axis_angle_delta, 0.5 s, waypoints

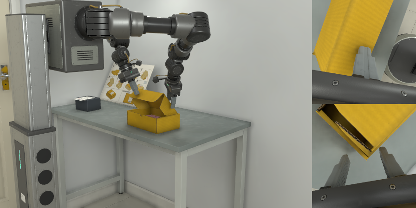R 548 -121 149, 22 36 -91, 35 84 42, 56. L 460 46 185, 21 -37 -91, -97 -20 -14, 0. Base. Camera -665 -1458 525, 63 75 -21, 77 -64 0

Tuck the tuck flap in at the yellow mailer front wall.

right position: -1.9 -0.1 -1.7; rotation: -0.05 0.82 -0.57 2.8; gripper: 5.6
left position: 0.0 0.0 -5.1; rotation: 0.11 -0.98 0.14 0.1
base: 0.0 0.0 0.0
